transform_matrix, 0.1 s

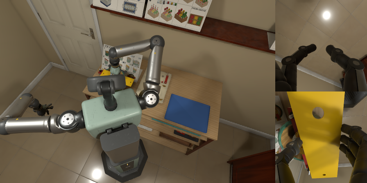R 443 -115 300, -1 0 -100, -76 65 1, 75, tips 0 -47 145, 23 45 146, 0 45 146, -23 45 146. L 420 545 52, 1 1 -100, -99 15 -1, 19, tips 0 19 145, 23 -102 129, 0 -17 147, -23 -103 129. Base. Camera -336 11 1327, 49 -20 -85, -34 -94 3
right matrix: -0.646 -0.764 -0.011 0.443 -0.764 0.646 0.004 -0.115 0.004 0.011 -1.000 0.300; gripper: 0.075; thumb: 0.000 -0.047 0.145; index: 0.023 0.045 0.146; middle: 0.000 0.045 0.146; ring: -0.023 0.045 0.146
left matrix: -0.153 -0.988 0.007 0.420 -0.988 0.153 0.009 0.545 -0.010 -0.006 -1.000 0.052; gripper: 0.019; thumb: 0.000 0.019 0.145; index: 0.023 -0.102 0.129; middle: 0.000 -0.017 0.147; ring: -0.023 -0.103 0.129
base: 0.000 0.000 0.000

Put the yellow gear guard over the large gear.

right matrix: -0.646 -0.763 -0.020 0.478 -0.764 0.646 0.006 -0.109 0.008 0.019 -1.000 0.299; gripper: 0.060; thumb: 0.000 -0.028 0.143; index: 0.023 0.035 0.146; middle: 0.000 0.034 0.146; ring: -0.023 0.035 0.146
left matrix: -0.153 -0.988 0.007 0.419 -0.988 0.153 0.009 0.545 -0.010 -0.006 -1.000 0.052; index: 0.023 -0.102 0.130; middle: 0.000 -0.018 0.147; ring: -0.023 -0.103 0.128
